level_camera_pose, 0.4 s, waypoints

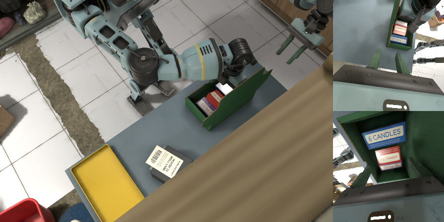R 160 1027 546, -15 98 -12, 63 0 -78, 103. L 368 911 610, -52 77 -37, -60 -2 80, 39. Base. Camera 1914, -5 91 41, 100 6 0
R540757386485598488563500422103 L592728403448577463440498580039 B500500500

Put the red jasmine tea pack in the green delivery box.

R537775384483598487561500421103
